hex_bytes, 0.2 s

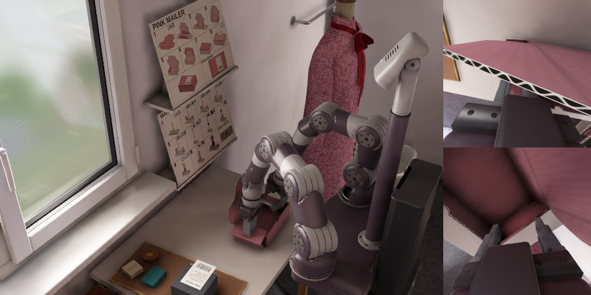R 209 1325 1622, -14 96 24, -60 -27 75, 71. L 99 1322 1439, -3 100 -5, 51 6 86, 26. Base. Camera 2151, 0 55 83, 100 0 0

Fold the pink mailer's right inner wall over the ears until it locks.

82E7F48087F58036DC417805807802800800800BA0800800800
